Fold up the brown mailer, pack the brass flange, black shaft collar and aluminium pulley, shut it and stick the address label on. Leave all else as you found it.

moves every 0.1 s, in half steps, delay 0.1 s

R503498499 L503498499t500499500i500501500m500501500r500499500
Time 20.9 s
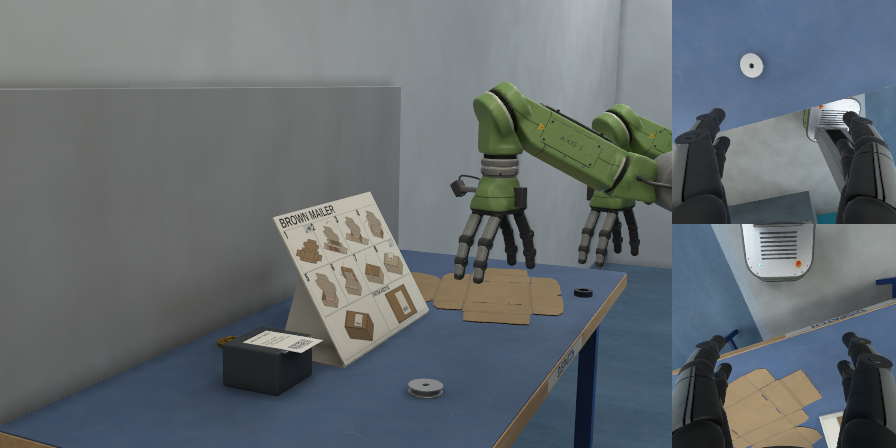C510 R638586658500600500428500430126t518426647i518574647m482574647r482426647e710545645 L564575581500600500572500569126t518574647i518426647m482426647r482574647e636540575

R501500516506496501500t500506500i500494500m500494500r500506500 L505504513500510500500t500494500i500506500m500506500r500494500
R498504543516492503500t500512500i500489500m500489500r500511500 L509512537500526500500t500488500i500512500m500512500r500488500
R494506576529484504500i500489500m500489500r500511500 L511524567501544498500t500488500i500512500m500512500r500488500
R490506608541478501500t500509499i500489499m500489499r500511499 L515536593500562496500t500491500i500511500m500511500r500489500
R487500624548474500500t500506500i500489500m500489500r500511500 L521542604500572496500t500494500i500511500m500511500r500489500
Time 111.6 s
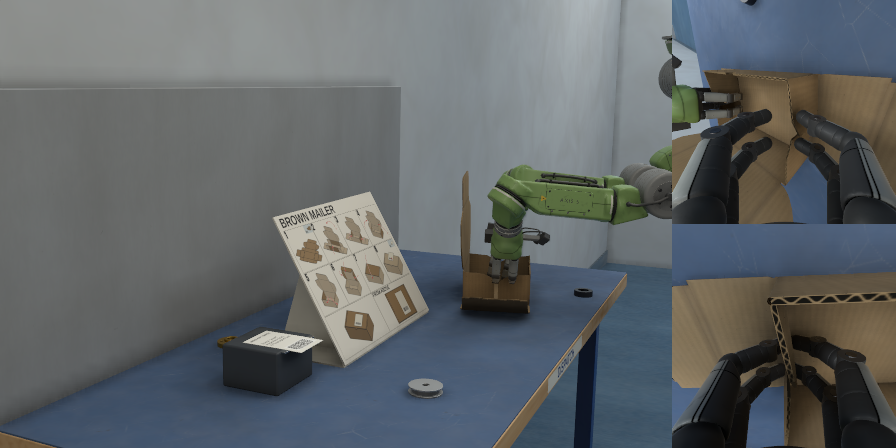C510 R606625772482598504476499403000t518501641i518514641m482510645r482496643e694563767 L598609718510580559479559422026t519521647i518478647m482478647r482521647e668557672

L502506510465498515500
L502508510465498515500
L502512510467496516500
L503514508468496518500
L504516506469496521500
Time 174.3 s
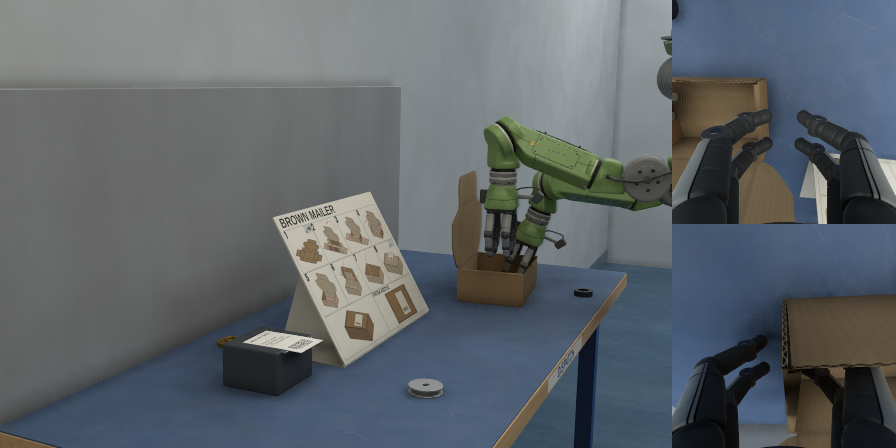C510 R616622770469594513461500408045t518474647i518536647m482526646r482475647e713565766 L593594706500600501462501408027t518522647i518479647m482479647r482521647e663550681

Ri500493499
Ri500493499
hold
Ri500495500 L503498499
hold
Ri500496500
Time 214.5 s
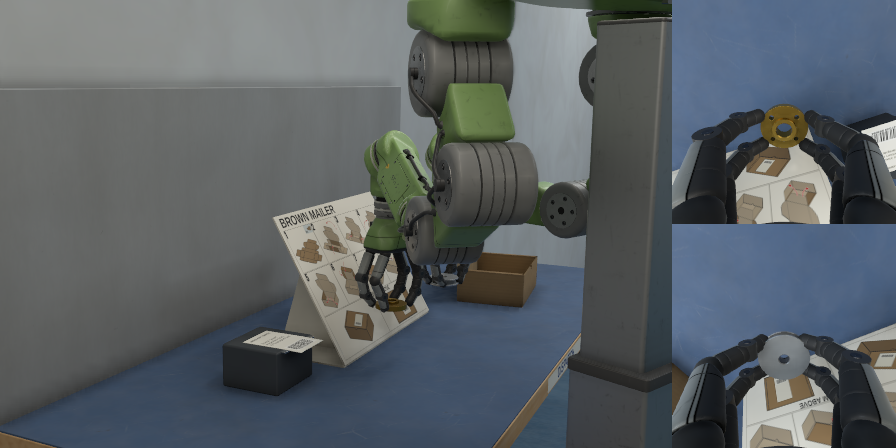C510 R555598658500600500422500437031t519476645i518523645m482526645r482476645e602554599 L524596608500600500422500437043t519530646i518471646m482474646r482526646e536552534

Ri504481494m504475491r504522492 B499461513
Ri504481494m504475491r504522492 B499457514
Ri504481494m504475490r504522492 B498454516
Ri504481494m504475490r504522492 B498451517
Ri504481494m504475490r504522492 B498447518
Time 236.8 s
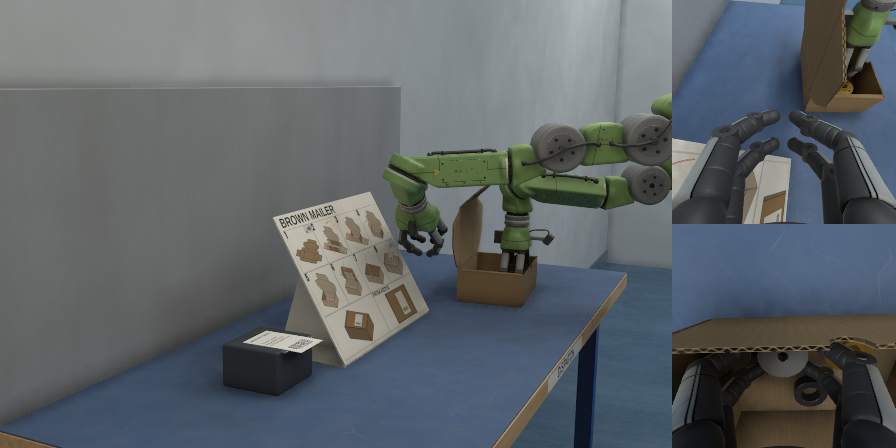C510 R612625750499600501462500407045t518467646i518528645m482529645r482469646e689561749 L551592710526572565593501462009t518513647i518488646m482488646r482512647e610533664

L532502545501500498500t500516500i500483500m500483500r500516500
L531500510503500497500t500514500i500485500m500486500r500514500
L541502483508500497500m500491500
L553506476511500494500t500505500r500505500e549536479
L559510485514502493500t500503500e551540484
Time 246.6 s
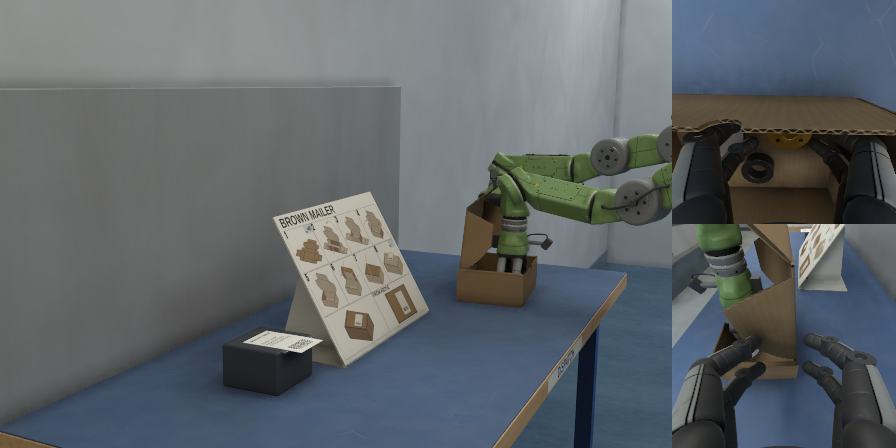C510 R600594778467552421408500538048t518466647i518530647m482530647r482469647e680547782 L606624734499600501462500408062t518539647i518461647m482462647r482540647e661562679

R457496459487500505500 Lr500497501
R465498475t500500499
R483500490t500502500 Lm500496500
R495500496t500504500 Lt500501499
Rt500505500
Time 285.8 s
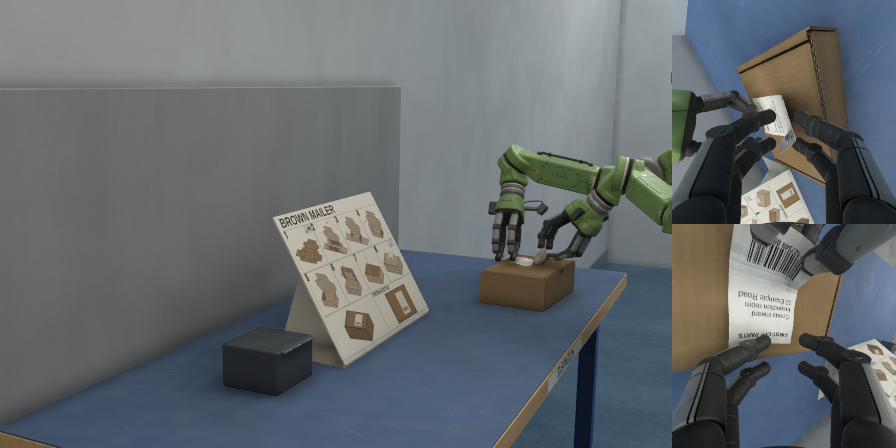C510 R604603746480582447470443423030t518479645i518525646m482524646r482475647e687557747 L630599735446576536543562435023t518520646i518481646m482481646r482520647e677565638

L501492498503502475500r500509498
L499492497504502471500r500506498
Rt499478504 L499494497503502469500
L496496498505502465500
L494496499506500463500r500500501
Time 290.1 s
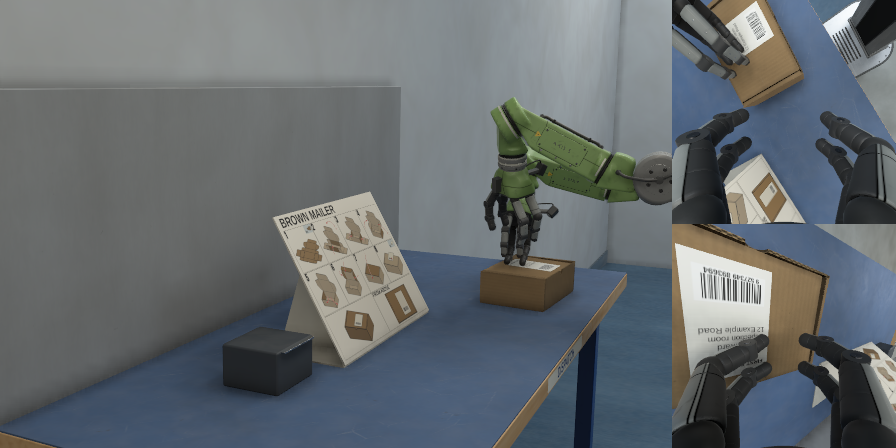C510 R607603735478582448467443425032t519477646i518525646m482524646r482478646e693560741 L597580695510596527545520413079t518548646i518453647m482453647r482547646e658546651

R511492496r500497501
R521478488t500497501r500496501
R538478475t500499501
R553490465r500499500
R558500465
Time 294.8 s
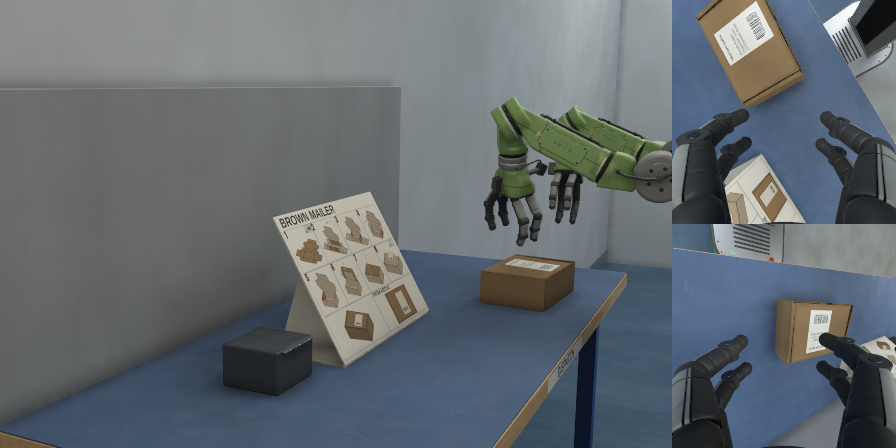C510 R647583774477587456461451422079t519452646i518547647m482547647r482452647e712545746 L597580695510596527545520413079t518548646i518453647m482453647r482547646e658546651

hold
hold
hold
hold
hold
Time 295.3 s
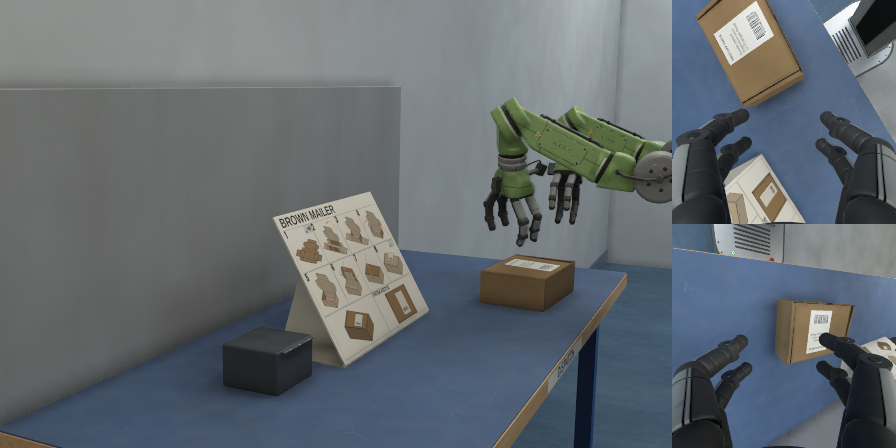C510 R647583774478587457461451422079t519452646i518547647m482547647r482452647e711545745 L597580695510596527545520413079t518548646i518453647m482453647r482547646e658546651

hold
hold
hold
hold
hold
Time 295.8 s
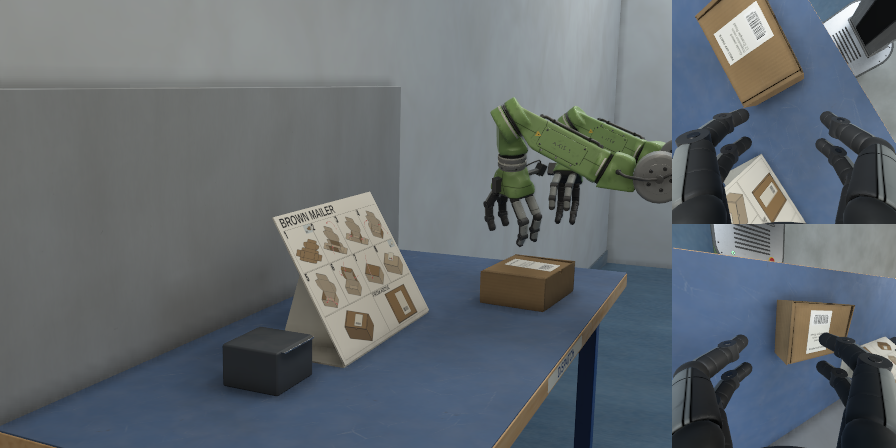C510 R647583774478587457461451422079t519452646i518547647m482547647r482452647e711545746 L597580695510596527545520413079t518548646i518453647m482453647r482547646e658546651

done
